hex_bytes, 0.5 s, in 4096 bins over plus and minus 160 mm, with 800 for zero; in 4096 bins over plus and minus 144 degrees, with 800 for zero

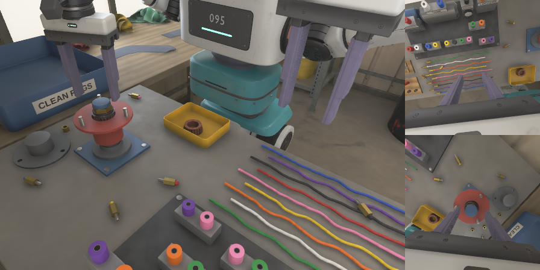R -231 304 534, -1 100 0, -98 -1 18, 76. L 157 208 338, 0 100 0, -78 0 63, 56. Base. Camera 1326, 1 62 79, 100 -2 0

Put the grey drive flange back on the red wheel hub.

911C508678017FF8CA6748008008008008008008FE800800800
